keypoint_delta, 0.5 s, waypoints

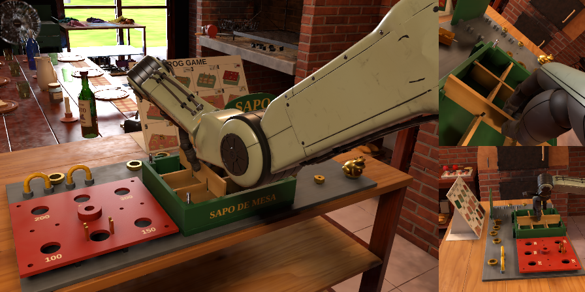R -33 413 854, 3 100 0, 86 -3 51, 0, tips 19 47 148, 30 67 150, 8 67 150, -13 52 68. Base. Camera 522, 1 39 92, 100 -3 0

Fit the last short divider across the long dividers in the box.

R500517501503501501495501497t500519493i498489496m499489495r500500500 B500500500
